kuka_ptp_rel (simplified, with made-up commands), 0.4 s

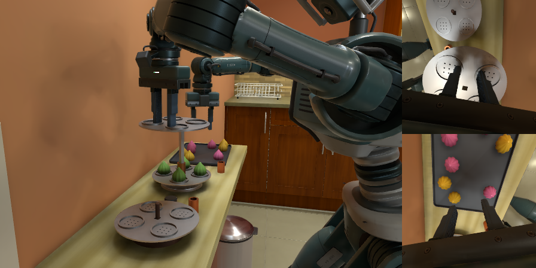R joints 104 53 -102 104 -82 87 -65, 453 -243 982, 0 0 -100, -90 -44 0, 46. L joints 112 39 -96 102 -72 94 -47, 441 149 1070, 1 -1 -100, 94 -34 1, 31. Torso joints 379. Base. Camera 188 800 1188, 24 -95 -21, -97 -25 1

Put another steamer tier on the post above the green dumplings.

L: PTP_REL {A1 -0.83, A2 -15.83, A3 3.52, A4 -13.31, A5 1.36, A6 2.22, A7 -8.84}
L: GRIP(0.2)
